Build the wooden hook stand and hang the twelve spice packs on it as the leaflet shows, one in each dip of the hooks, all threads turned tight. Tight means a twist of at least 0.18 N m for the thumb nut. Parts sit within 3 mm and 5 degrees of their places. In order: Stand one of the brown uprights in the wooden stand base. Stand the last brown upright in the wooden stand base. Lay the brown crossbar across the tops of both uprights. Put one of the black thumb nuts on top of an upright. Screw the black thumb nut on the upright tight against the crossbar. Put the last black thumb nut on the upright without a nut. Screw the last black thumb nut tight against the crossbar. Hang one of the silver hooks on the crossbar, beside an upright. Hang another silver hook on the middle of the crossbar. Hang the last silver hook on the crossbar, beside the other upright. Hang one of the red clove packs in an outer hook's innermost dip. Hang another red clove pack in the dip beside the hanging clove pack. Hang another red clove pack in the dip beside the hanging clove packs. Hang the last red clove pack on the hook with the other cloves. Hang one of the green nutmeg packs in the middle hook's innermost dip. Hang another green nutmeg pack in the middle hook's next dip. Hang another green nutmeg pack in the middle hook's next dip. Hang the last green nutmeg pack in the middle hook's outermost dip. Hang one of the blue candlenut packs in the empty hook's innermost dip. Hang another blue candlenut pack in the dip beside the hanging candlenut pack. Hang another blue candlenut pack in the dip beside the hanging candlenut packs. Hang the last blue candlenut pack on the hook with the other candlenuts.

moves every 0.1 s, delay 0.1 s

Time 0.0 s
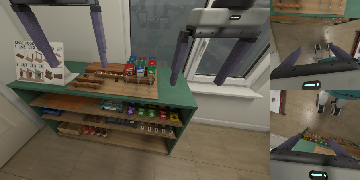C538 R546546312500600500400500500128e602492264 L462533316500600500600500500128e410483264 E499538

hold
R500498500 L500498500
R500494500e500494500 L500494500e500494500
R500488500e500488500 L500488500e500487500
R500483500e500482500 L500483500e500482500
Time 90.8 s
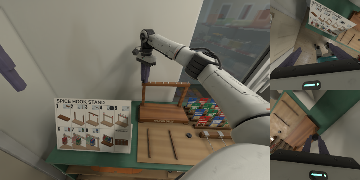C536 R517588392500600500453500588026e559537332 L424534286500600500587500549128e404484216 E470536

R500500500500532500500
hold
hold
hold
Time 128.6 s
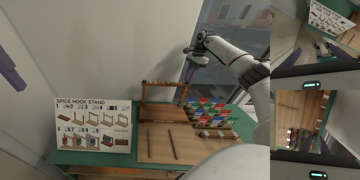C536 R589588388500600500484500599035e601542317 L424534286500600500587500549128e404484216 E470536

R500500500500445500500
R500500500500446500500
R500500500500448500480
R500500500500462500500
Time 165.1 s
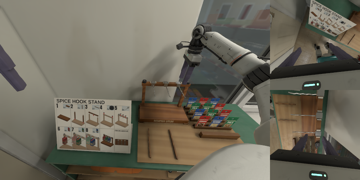C536 R578583383497600505519496598067e603541315 L424533286500600500587500549128e405484216 E470536

R516501473504517504500
R516502473504517505500
R517502474504517505500
R517501474504517505500
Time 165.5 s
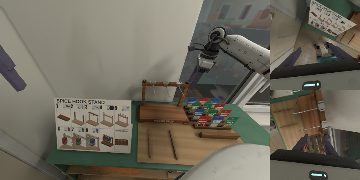C536 R585583371493599513544491589067e617542300 L424533286500600500587500549128e405484216 E470536

R517501474504517505500
R517502473504517505500
R517503474504517505500e516501458
R517504476504517505500e512502460
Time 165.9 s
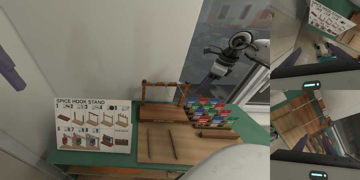C536 R592584359491597523567489573067e627541281 L424533286500600500587500549128e405484216 E470536

R515507478504517505500e510503459
R514512479504517504500e507502460
R513517482504517504500e505503461
R512521485504517505500e503505464
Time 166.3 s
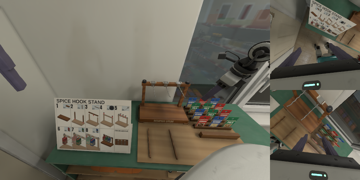C536 R599588350492595532585490552067e631542263 L424533286500600500587500549128e405484216 E470536

R510524487505517505500e501505467
R509527488505517504500e499504470
R509529488504517504500e498505472 Le501501500
R509529489504518504500e497506474 Le501499500
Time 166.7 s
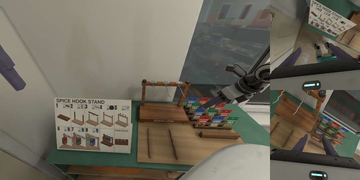C536 R603598345495592539595492531067e631544248 L424533286500600500587500549128e405484216 E470536

R509528489505517504500
R509528489504516504500
R508527493503514504500
R506525497503511503500
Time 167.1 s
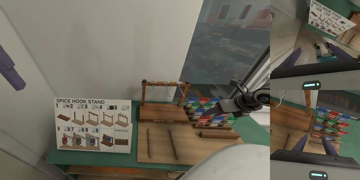C536 R607612339501589546600498502067e630546237 L424533286500600500587500549128e405483216 E470536

R503520502502506501500e499510500
R501514504
R501508503
R500503501500500500500
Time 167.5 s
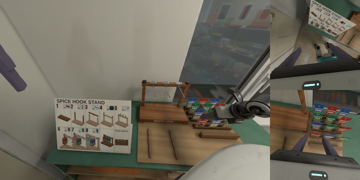C536 R608621340503587548600500494067e629550236 L424534286500600500587500549128e405483215 E470536

hold
hold
hold
R501506503
R502513507
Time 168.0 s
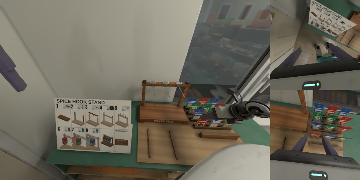C536 R608621340503587549600500494067e629551237 L424534286500600500587500549128e405484215 E470536

R502521512
R501527515
R501523513
R501515508
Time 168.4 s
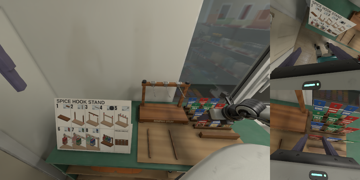C536 R609631346503587548600500494067e630552243 L424534286500600500587500549128e405483215 E470536

R500507503
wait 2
R500500500500500500487
R500500501
R500501501
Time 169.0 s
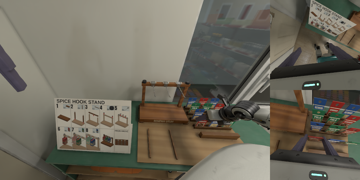C536 R609634347503587549600500494067e631553247 L424534286500600500587500549128e405484215 E470536

hold
R500500500
hold
hold
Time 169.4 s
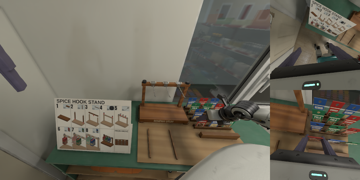C536 R609634348503587549600500494058e631553247 L424534286500600500587500549128e405484215 E470536

hold
R500494500e500501497
R500486500e500500494
R498476500e500497495
R493471500e500496498
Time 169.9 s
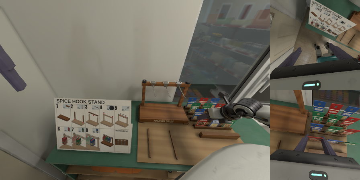C536 R609629347503587549600500494058e631553246 L424533286500600500587500549128e405484215 E470536

R480475501
R466482502
R456485502
R450485502
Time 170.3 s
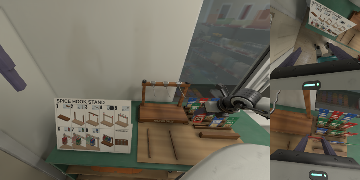C536 R598619348503587548600500494058e631551248 L424533286500600500587500549128e405483216 E470536

R448485503e499502539
R448485503
R449485503
R448485502
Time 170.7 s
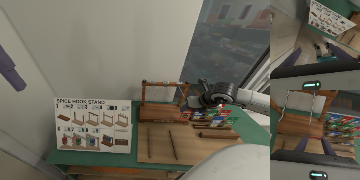C536 R575612349504587549600499494058e631551265 L424533286500600500587500549128e405483215 E470536

R448486502
R448486503
R448485502
R449485502
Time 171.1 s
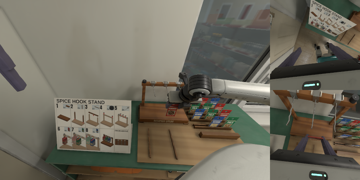C536 R553606351504587549600499494058e623546290 L424533286500600500587500549128e405483215 E470536

R452486502
R458488502500499501500e464485536
R470491502e473488523
R482495501e483493513
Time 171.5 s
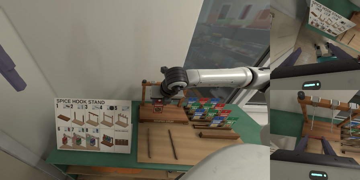C536 R533600352503587549600500494058e607540311 L424534286500600500587500549128e405483215 E470536

R492498500
hold
hold
hold
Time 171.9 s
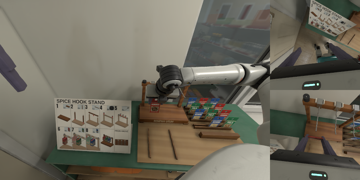C536 R530599352503587549600500494058e603538315 L424534286500600500587500549128e405483215 E470536

hold
R500501505500501500500
R500501511
R501502518
R501503524
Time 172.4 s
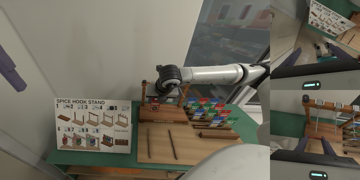C536 R530600354503587549600500494058e603538315 L424534286500600500587500549128e405484215 E470536

R501503529
R501502532
R502500536
R502499539
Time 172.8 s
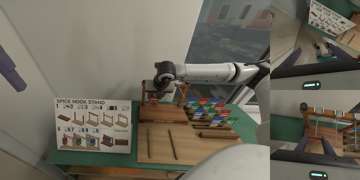C536 R531601366503588548600500493058e601539316 L424534286500600500587500549128e405483215 E470536

R501499535
R501500526e493495504
R501502516e495498503
R501502509501500500510e499502501
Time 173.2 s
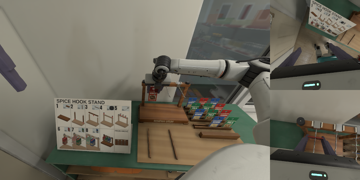C536 R531601381503588548600500494058e598537318 L424534286500600500587500549128e405483215 E470536

R501503504500500500509e498499501
Re500500500
hold
hold
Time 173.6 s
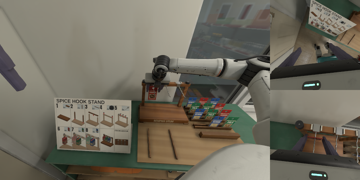C536 R532602384503588548600500494068e597537319 L424533286500600500587500549128e405483215 E470536

hold
hold
hold
R499494498
R499486494
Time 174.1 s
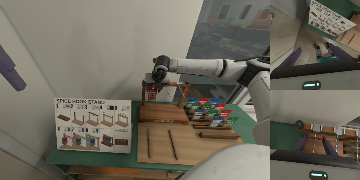C536 R532602384503588548600500494067e598538319 L424533286500600500587500549128e405483216 E470536

R499474490
R501465486
R507466485
R515473485
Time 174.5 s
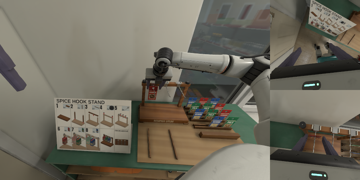C536 R531591379503587549600500494067e599535318 L424533286500600500587500549128e405483215 E470536

R529485485
R542495485
R549500484
R551500483
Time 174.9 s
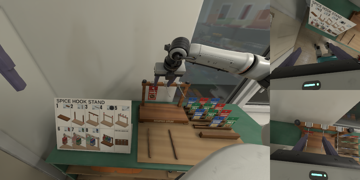C536 R543583373503587549600500494067e609537309 L424533286500600500587500549128e405483215 E470536

R552500484
R552500484
R552500484e522523456
R552501484e517526457
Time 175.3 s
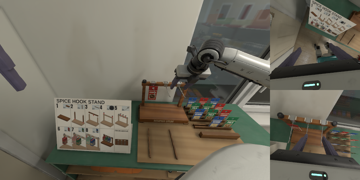C536 R563584366502587549600501494067e623546290 L424533286500600500587500549128e405483216 E470536

R551504485
R552507486
R552511488
R551515490e503517462
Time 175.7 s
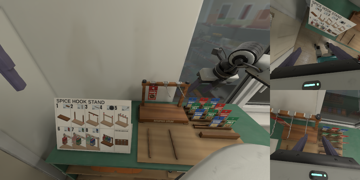C536 R589585358502587549600501494067e629556271 L424533286500600500587500549128e405483216 E470536

R550519492e500516466
R549523493e498514470
R548525495e497512474
R547526495
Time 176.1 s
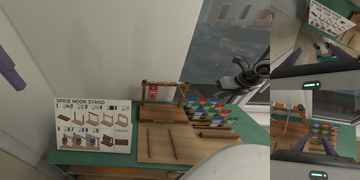C536 R608592354502588548600501494067e629563255 L424533286500600500587500549128e405483215 E470536

R547526495
R548526495e497507486
R548526495e497508491
R546526496500501499500e498505494
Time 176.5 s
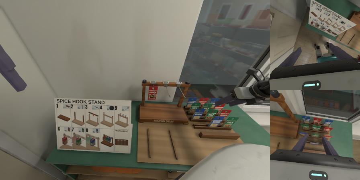C536 R632605352502588548600501494067e628567247 L424534286500600500587500549128e405483215 E470536

R540526498e498505499
R533525501e498506503
R520521504
R507514506
